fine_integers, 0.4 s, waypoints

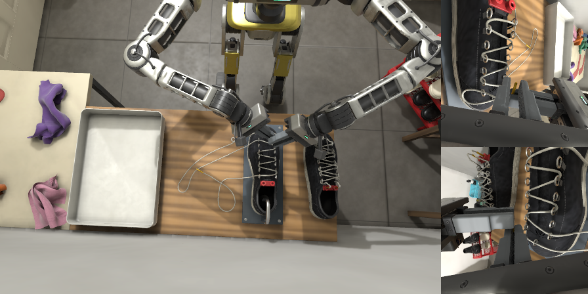R 482 9 992, 24 71 -66, 40 -69 -60, 3. L 505 23 1003, 24 -71 -67, -23 -71 67, 14. Base. Camera 687 -129 1866, -18 -2 -98, -5 100 -1
48248,851,99247,-23149,-3773,-4934,313,50514,2263,100256,23265,-1614,4010,1411,0,0,0

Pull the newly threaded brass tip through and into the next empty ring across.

48255,792,99178,-23158,-3768,-4928,0,49923,4310,102054,23263,-1614,3997,2011,0,2,1
